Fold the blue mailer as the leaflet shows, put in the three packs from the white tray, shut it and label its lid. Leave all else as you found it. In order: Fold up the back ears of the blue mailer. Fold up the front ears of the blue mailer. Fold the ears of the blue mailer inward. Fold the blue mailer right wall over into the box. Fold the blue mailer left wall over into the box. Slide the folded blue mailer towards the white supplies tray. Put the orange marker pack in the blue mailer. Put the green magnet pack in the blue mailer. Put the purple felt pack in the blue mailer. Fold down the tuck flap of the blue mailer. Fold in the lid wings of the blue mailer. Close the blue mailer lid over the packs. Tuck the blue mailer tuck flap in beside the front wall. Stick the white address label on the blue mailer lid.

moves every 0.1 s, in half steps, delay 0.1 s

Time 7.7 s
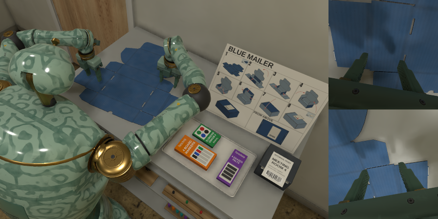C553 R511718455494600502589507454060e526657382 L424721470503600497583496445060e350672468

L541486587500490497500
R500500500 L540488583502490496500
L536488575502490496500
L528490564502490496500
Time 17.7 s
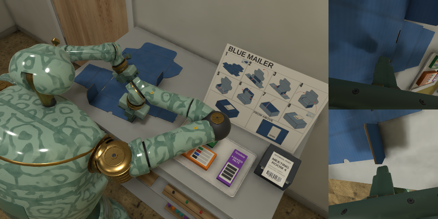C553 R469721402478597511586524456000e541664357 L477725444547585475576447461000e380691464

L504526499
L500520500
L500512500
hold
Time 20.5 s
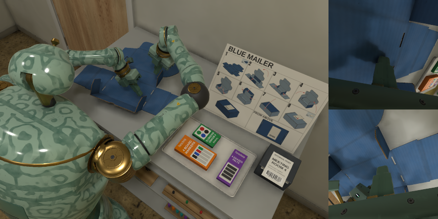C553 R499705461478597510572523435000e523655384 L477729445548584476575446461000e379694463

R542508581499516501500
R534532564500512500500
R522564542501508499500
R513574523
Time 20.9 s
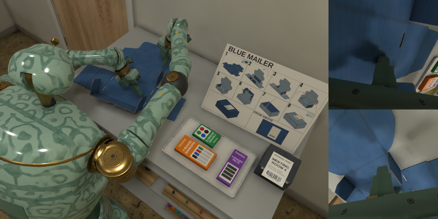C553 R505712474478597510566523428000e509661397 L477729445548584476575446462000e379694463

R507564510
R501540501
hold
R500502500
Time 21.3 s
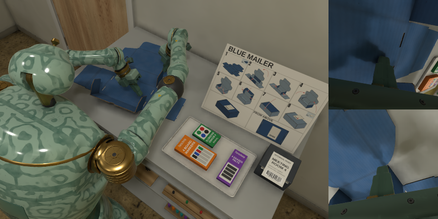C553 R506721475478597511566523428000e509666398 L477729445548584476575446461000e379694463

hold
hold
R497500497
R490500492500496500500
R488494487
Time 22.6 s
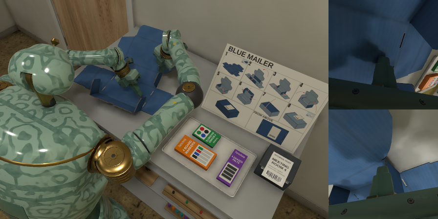C553 R500712465484596522567527430000e527659382 L477729444548584475575446461000e379694463

R473498441509504495500
R472510439509504495500
R473520441510504496500
R483522458506502497500
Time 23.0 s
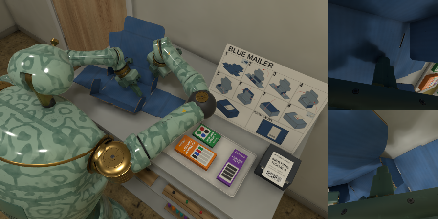C553 R494710453489594532566530431000e535659370 L477729444548584475575446461000e379694463

R494516481501500499500
hold
hold
L480474508515496508500
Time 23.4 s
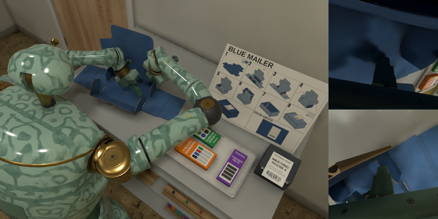C553 R493712449490593534566532432000e536659368 L477729444548584476575446461000e379694463

L457436515529494514500
L440416520535492514500
L428418525535492514500
L418432523535492514500
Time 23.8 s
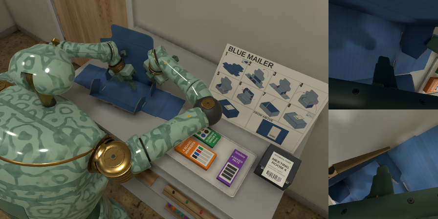C553 R493712449490594534566532432000e536659368 L467716448542591496581461456000e374677468

L411442519536492516540
L402456514536492516540
L395468507535492514540
L395486498533492516540e449450495
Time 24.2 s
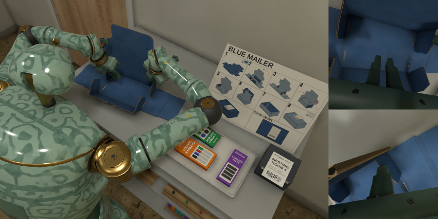C553 R493712449490594534566532432000e536659369 L448704451532592523586482453039e362661468

L400508494533492516535
L427546494522496512500
L461578495510498508500
L482586498
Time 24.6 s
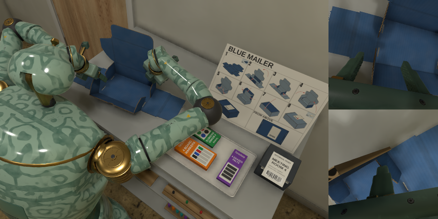C553 R493712449490594534566532432000e536659368 L430709450523588542589498454075e357661468

L494580497
L499562499
L501542501500500500485
L506522513
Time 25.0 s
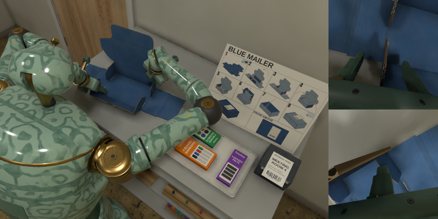C553 R493712449490594534566532432000e536659368 L428725450522588543589500455073e357671468

L513506526500500500490
L517498533
L520494533501500499490
L520492533503500497500
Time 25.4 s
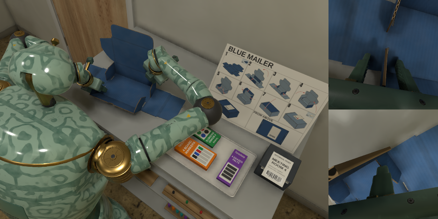C553 R493712449490594534566532432000e536659368 L431727456522588543589500455040e356673468

L518492535504500496492
L519492539512500495500
L521492541517500492496
L518498535513500494500
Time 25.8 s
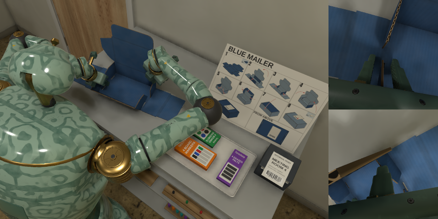C553 R493712449490594534566532432000e536659369 L435725464524584548589500455028e356674468

L517506530507500496497
L514510525
L510512520
L506512513
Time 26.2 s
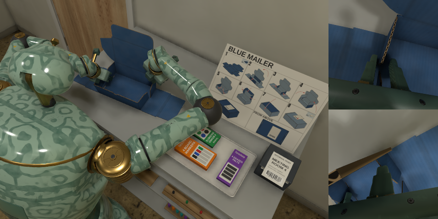C553 R493712449490594534566532432000e536659369 L438725470526582552589500455025e357675468

L505510509
hold
L500506500503500497475
L500506500
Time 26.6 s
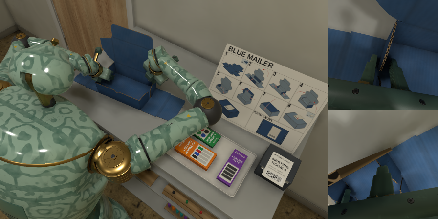C553 R493712449490594534566532432000e536659369 L439726472526581552589500455023e357676468

hold
hold
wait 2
L500500500500500500500
hold
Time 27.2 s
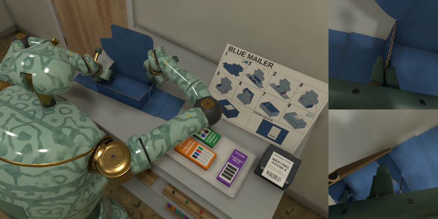C553 R493712449490594534566532432000e536659368 L439725472526581552589500455003e357676468

hold
hold
L500500500499500499522
hold
hold
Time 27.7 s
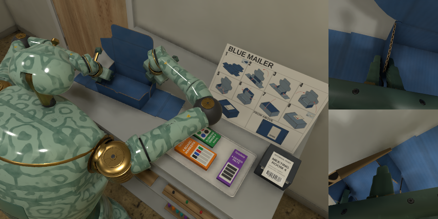C553 R493712449490594534566532432000e536659368 L439725472527581552589500454025e357676468

hold
L501504501
L504512507501500499500
L504516510
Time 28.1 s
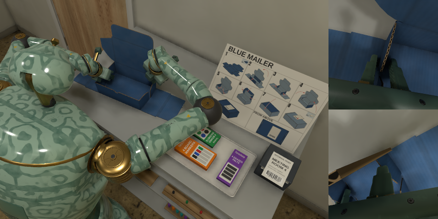C553 R493712449490594534566532432000e536659369 L440726472527581552589500454025e356676468

hold
L500510500503500500475
L500508500
hold
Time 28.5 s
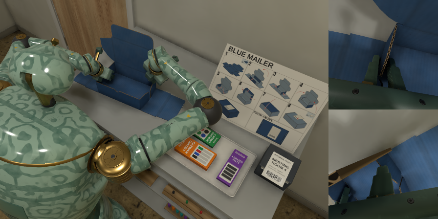C553 R493712449490594534566532432000e536659369 L440726473526582551589500455003e357676468

hold
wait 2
R509474478494508511500
R523446452489514521500
R537448431489516524500
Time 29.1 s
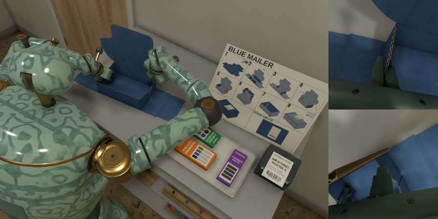C553 R494708446486594532561533428000e538658363 L440726473526582551589500454003e357676468

R546466423489516524500
R555484420488516525500
R560494426488518525500 L500508500502498496500
R568514444488518525500 L500508500499498490500
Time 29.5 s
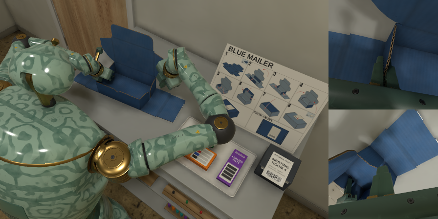C553 R505702429473592527545537419000e545660344 L440726473527582551589500454003e356677468

R575534461489516524500 L499508501495498486500
R581544467489514524500 L499508501494498481500
R578548470489514521500 L499506501495498483500
R555564480492512515500 L500506500498498489500
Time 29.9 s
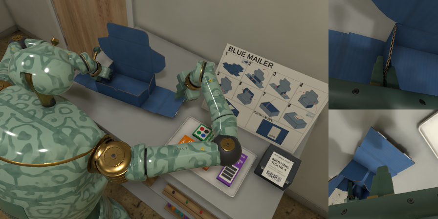C553 R522709420460588524528536411000e546666334 L440726473534581547589489455003e350679467

R526574490497506508500 L500506500500500494500
R499560501497504503500
R480538510
R474518513
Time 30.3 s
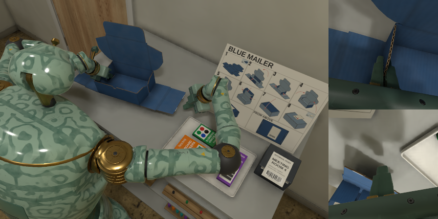C553 R525722419455587523521535409000e546671334 L440726473536581546588486455003e349679467

R478502512
R487480506
R493458504e500478503
R488442505
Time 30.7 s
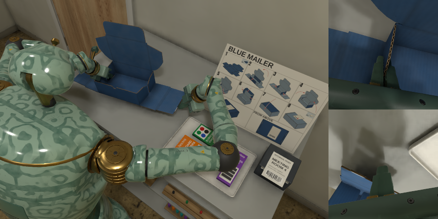C553 R522721421456587523521535409000e546670336 L440726473536581546588486455003e349679467

R481434509500498500500
R468430516504492499500
R459432521507484496500
R459452521509480495500
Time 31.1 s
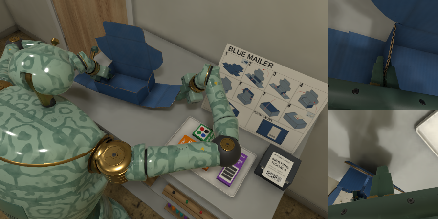C553 R517706423456587523525537410000e546664340 L440726473537581546588486455003e349679467

R464474520509478492500
R467484517509478489500 L501506499506498503500
R467486517509478489530 L501506499507498507500
R470492514509476489500
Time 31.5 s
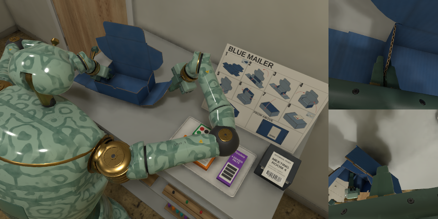C553 R509700428459588522542540419000e544661346 L440726473535581547588488455003e351678467

R474498513508474488500 L501508499504500502500
R475504512508472488500 L501508499506502503500
R477506510509472486530 L501508499505500506500
R478506512508470485500
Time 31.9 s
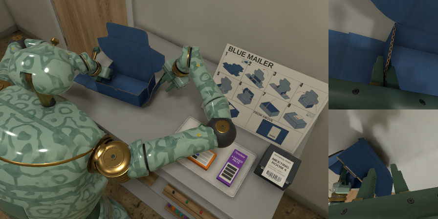C553 R503700430463591519562540432043e543659351 L440726473531581549589494455003e354678468

R477508513506468483500 L500508500503500500500
R478510512506468483500 L500508500506500503500
R477510510505470485512 L500508500505500506500
R470504514502482490500 L500508500506500503500
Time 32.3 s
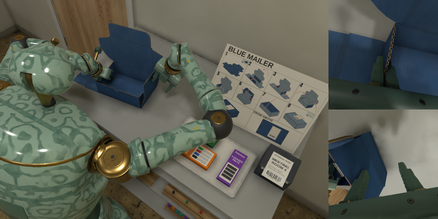C553 R499702433470594516580534451071e540657358 L440726473528582551589498455003e356677468

R461500519500494494500
R458510522506502495500
R459526521515506492500e494504517
R467542517520508490500
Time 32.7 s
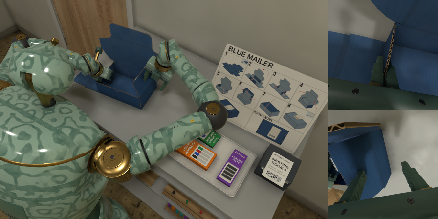C553 R490704437475595518584531456071e538657364 L440726473527582551589499455003e356677468

R475548514522508485500
R484546509518508478500
R490542509511506471492
R492540510506504465500
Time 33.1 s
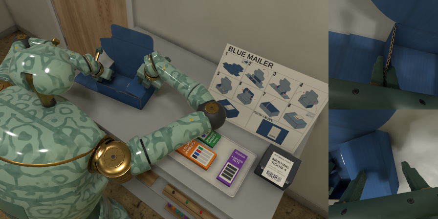C553 R486713440490594533586525455070e537658367 L440726473526581552589500455003e357677468

R494540508503504462489
R498534504507502464500
R508526500513502467483
R514514498515502475500
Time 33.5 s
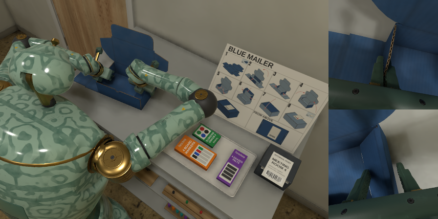C553 R485721441516591539589504454040e530655376 L440726473526581552589500455003e357677468

R516502496515500484486
R514496495509500492500
R516496494503502497487
R513496496
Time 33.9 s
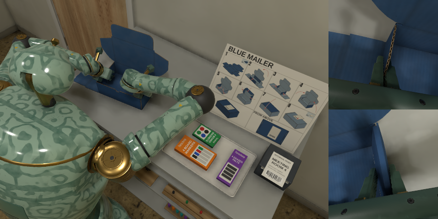C553 R487721441524584548589501454023e531654375 L440726473527581551589499455003e357677468

R509496498496502498490
R504494499496502498490
R503492497497502497491
R503494497499502499491
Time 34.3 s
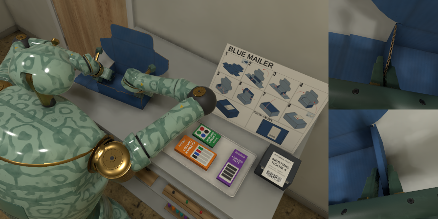C553 R488720441524585548589501454017e531653374 L440726473528581551589498454003e356677468

R503494497499500499492
R503496497499500499493
hold
R501498499
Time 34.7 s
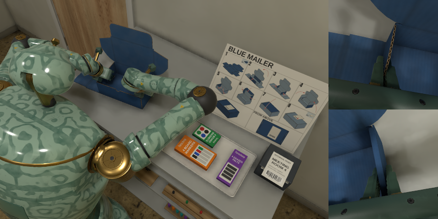C553 R488719441524585548589501454013e531653374 L440726473528581551589498454003e356677468

hold
hold
R501496499
R501494499
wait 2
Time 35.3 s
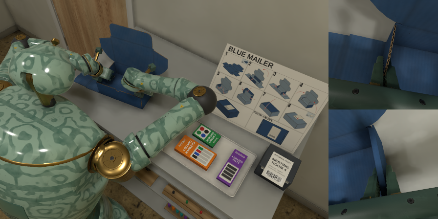C553 R488719441524585547589500454011e531652374 L440726473529581551589498454003e356677468

hold
R500494500
hold
R501494499
hold
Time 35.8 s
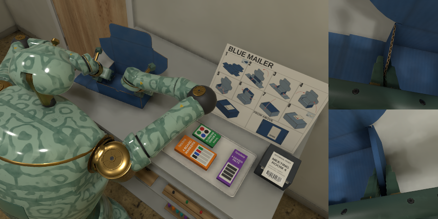C553 R488719441524585547589500454011e531652374 L440726473529581550589497454003e356677468

R501496499500502500490
hold
hold
hold
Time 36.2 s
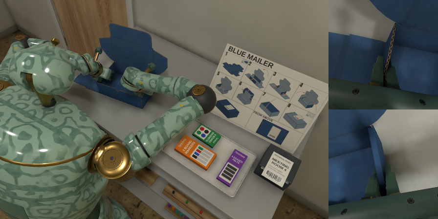C553 R488719441525585547589499454010e531652374 L440726473529581551589497454003e356677468

hold
R500522500
R500544500
R501546499 L500508503
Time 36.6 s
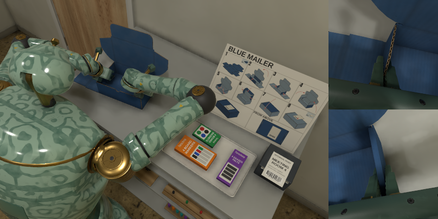C553 R488722441525584548589500454009e531654375 L440726473526581552589500455003e357677468

R501546499
R501546499
R503538500497502503504
R503532500
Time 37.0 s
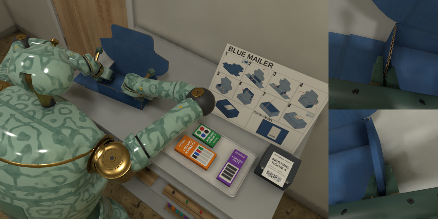C553 R488726440524584548589500455010e531656375 L440726473526581552589500455003e357677468

hold
hold
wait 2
L500502503500500500500
hold
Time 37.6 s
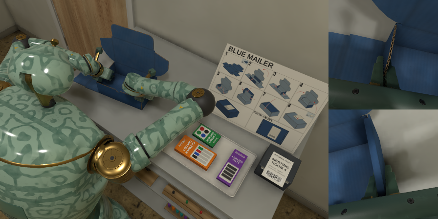C553 R488726440524585546589500454009e531657375 L440726473526581552589500455003e357677468

hold
hold
L501502501500500500500
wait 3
R501512501 L500502503500500500525
R499504501 L500498503499498499500
R499502501 L497474500486494494500
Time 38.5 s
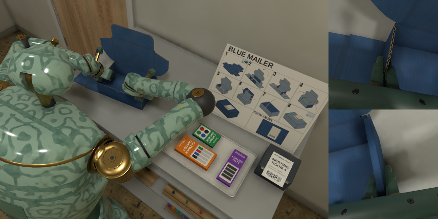C553 R488726440524585546589500454009e531656375 L440726473526582552589501454020e357677468

L495446494475490490500
L493432493471488492500
R500502500 L493432493468488494500
L483440496468490494500
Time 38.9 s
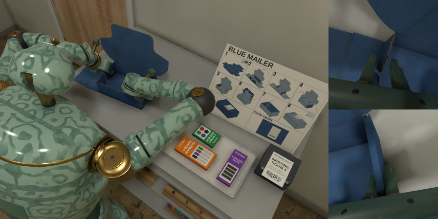C553 R488726440524585547589500454009e531656376 L439715472528588538592487463028e353668468

L472452502468490494500
L453470508466488493500
L439486513466488493500
L430494515466488493500
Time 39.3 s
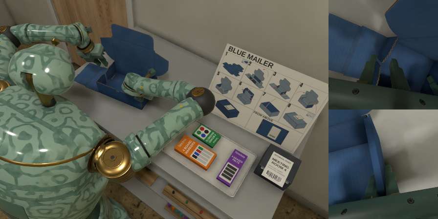C553 R488726440524585546589500454009e531656376 L431706473530594517594474476028e340666465

L431496517468488494500
L434502520469486496500
L440508523471482494472
L447514524473480495500
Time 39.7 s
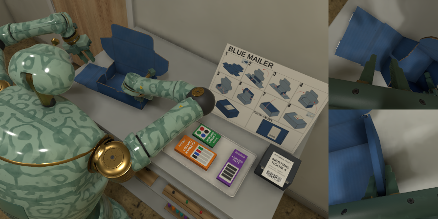C553 R488726440524585546589500454009e531656376 L416705477534594498594465493028e326668460

L451520526475478496500
R500502500504500504500 L451522526473478497500
R501502499507500510500 L451522526473478497500
R501500499508500512500 L452522525475476496500
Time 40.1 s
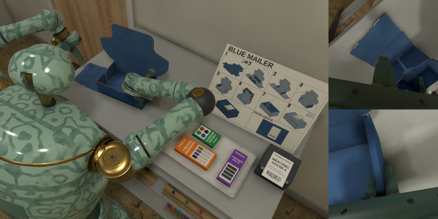C553 R488726440522585547589503454009e532657374 L404710483539591485591463516000e319671455

R503500500508500509500 L455528525476478495500
R501500501505500506500 L470550517485486498500
L487570506492492500500
R500502500 L507560496
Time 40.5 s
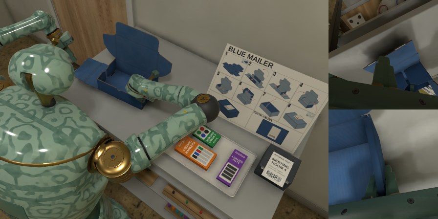C553 R488726440517585550588510454009e535659371 L396719487544587477587464534000e316674453

L520540490
L525518486
L522502485
L513474491
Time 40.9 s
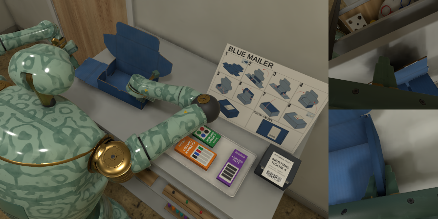C553 R488726440517585550588510454009e535659371 L400727485545586477587465535000e318676454

L507448496
L510436493
L519434488500502500500
L530430483504508499500
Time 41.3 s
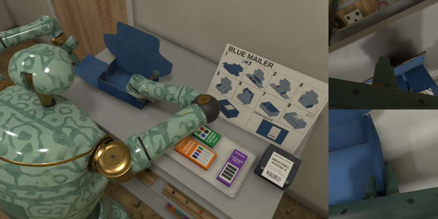C553 R488726440517585550588510453009e535659371 L403716483545587477587464535000e319673455

L539432478507514496500
L541450476510520496500
L535470479511522498500
R499502501499500496500 L532480482511522498500
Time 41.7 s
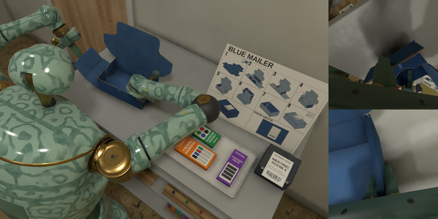C553 R488726440517585550588510454009e535659371 L411703479544587478589461522000e324669459

R499502501499500493500 L532482482514524498530
L529488484516524499500
L525496486514526501500e524488511
R497502500500498494500 L523500487515528502500e524490511
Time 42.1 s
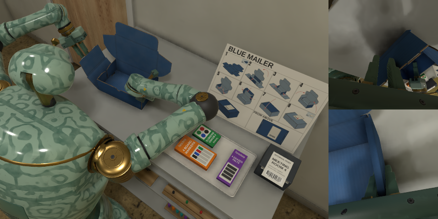C553 R488726440519585549588507453009e533658372 L417700476540589479591459501030e330667461

R497502500499500493500 L523502487517528501530
L522504488517530501500
L522504488517530504500
R500502500502500496500 L520506487517532504500
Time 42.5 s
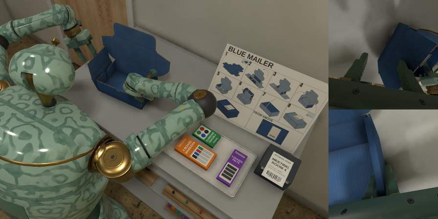C553 R488726440522585547588503453009e532657374 L422701473534592482589462475060e336667464

R500502500499500493500 L520508487517530504512
L528504486511518503500
L538498479506506503500
L541510476507500499500
